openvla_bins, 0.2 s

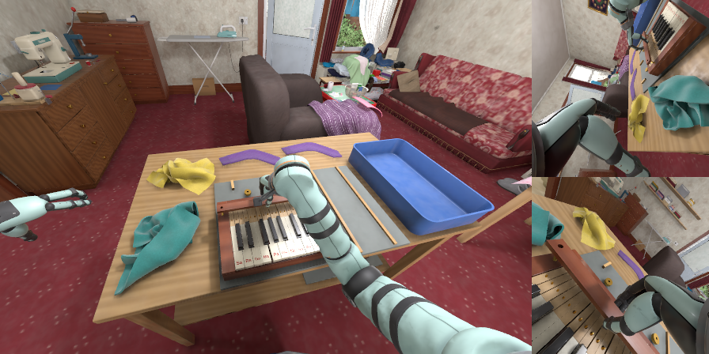R 1 68 578, -6 73 68, -34 -66 67, 18, tips 15 21 106, 17 53 105, 5 52 105. L -409 81 377, -23 31 92, -65 66 -38, 81, tips 13 10 103, 18 -89 104, 3 -90 105. Base. Head -12 33. Camera 547, 4 -73 -69

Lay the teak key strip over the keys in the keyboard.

128 131 131 126 127 127 10 128 128 128 128 128 128 128 128 128 128 128 128 128 128 128 255 128 128 128 128 128 128 128 128 128 128 128 128 128 128
